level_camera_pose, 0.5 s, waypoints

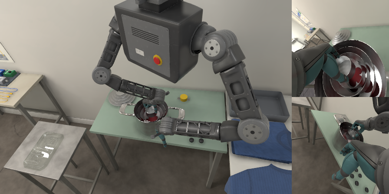R -14 956 593, 6 99 -16, -31 17 93, 79, tips 15 0 124, 21 93 125, 4 94 126, -12 94 122. L -76 1010 878, 1 100 -2, 73 -2 -68, 51, tips 15 -1 125, 15 -91 125, 6 -45 63, -10 -43 56. Base. Camera 1171, -8 71 70, 99 11 0
R497739398506599484469517593079t500500500i500500500m500500500r500500500 L481753469501600498573498432051t500500500i500500500m500500500r500500500 B500500500

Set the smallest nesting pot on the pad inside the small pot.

L481766468501600498573498432036t500486501i500514501
